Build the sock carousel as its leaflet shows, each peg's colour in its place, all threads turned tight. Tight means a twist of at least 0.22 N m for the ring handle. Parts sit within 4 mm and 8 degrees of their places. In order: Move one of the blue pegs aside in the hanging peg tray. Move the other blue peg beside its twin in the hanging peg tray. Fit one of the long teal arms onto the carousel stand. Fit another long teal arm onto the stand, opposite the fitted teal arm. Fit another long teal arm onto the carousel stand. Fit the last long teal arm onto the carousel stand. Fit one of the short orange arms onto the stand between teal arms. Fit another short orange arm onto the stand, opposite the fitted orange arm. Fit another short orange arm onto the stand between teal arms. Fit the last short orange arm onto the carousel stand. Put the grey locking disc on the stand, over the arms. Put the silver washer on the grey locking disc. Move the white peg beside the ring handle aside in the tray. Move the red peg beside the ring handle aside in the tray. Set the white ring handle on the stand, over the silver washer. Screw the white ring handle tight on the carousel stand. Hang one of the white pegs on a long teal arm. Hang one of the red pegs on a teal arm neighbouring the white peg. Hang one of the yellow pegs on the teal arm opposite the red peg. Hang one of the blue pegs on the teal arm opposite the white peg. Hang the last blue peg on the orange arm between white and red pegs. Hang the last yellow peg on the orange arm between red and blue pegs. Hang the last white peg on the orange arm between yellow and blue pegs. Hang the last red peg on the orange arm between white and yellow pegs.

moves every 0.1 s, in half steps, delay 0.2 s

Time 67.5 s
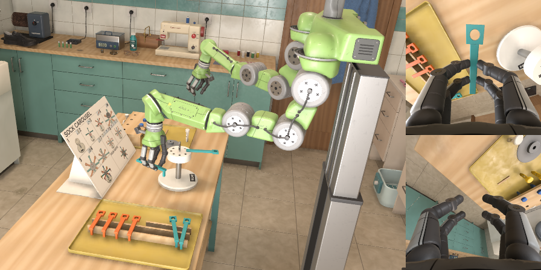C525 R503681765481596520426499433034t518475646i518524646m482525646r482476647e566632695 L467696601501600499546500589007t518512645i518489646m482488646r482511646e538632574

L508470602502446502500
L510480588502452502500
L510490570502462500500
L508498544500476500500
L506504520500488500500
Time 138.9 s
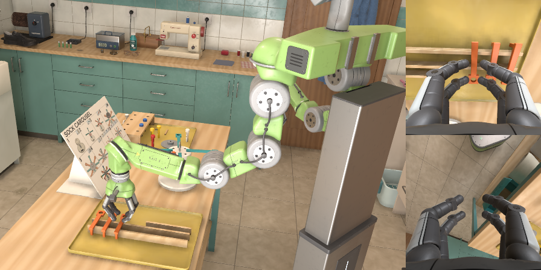C525 R590689679500600500410500457034t518475646i518525646m482525646r482476647e621647612 L445720544500600500401500515018t518518645i518485645m482485645r482517645e521663534

L502532500t500506503i500490504m500490504
L502534500
L502524500
L502510500
hold
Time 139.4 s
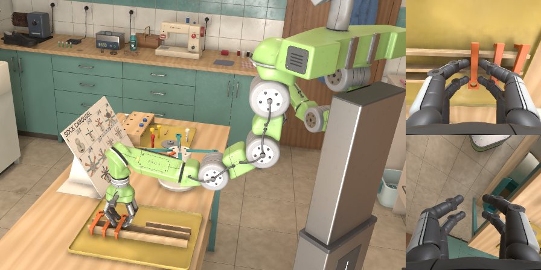C525 R590689679500600500410500457034t518475646i518525646m482525646r482476647e621647612 L445727544501600500401501515021t518519646i518482646m482482646r482518647e521665534

Lm500499500
hold
Lt500495500i500505500m500505500r500495500
Lm500505500
Lt500495500i500505500m500505500r500495500
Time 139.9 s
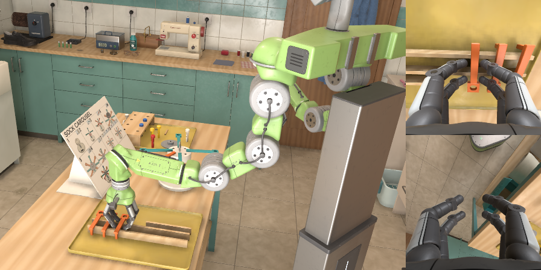C525 R590689679500600500410500457034t518475646i518525646m482525646r482476647e621647612 L445727544500600500401500515021t518519646i518482647m482481647r482519647e521665534

Lt500495500i500505500m500505500r500494500
Lt500495500i500505500m500505500r500494500
Lt500499499i500502499m500502499r500498499
Lt500488494i500519491m500519491r500481491
Lt500477487i500534479m500534479r500466479
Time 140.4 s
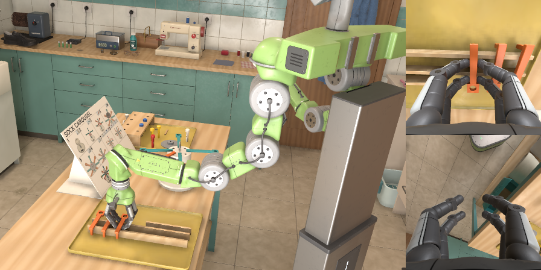C525 R590689679500600500410500457034t518475646i518525646m482525646r482476647e621647612 L445727544500600500401500515011t518513647i518486647m482486647r482514648e521665534

Lt500470481i500542470m500542470r500458470
Lt500476487i500534479m500534479r500465478
L502486500t500479489i500530483m500530483r500469482
L502464500i500531482
L502446498
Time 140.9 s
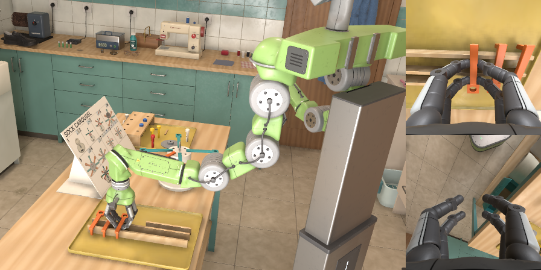C525 R590689679500600500410500457034t518475646i518525646m482525646r482476647e621647612 L445726544500600500401500515008t518512645i518488646m482488646r482512646e521665534

L502442498t500478488i500533480m500532481r500467480
L502456498t500475486i500536477m500536477r500463477
L502476500t500472483i500540472m500539473r500460472
L502494500t500473484i500539474m500538474r500461474
Lt500479489i500531482m500531482r500469482
